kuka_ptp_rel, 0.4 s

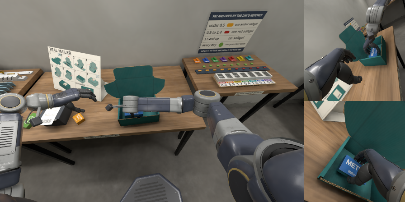R joints 8 67 -92 83 31 -79 82, 520 41 46, -1 0 -100, 100 -1 -1, 53, tips 15 9 124, 21 77 125, 4 77 125, -12 77 122, -28 76 109. L joints 68 49 -56 89 96 -80 -55, 499 244 178, 21 -37 -91, -45 79 -42, 63, tips 15 -8 124, 21 -86 125, 4 -85 125, -12 -86 121, -27 -89 109. Torso joints 566. Base. Head -9 50. Camera 110 -11 622, 63 -10 -77, -16 -99 0

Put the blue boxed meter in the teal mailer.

R: PTP_REL {A1 -0.23, A2 -1.79, A3 -1.60, A4 -1.94, A5 -1.71, A6 2.39, A7 0.89}
R: GRIP(38.2)
R: SET_thumb({thumb_x 1.5, thumb_y 0.7, thumb_z 0.9})
L: PTP_REL {A1 -0.04, A2 0.11, A3 0.06, A4 -0.01, A5 0.06, A6 -0.03, A7 0.08}
L: GRIP(62.3)
SET_torso({t1 -0.9})
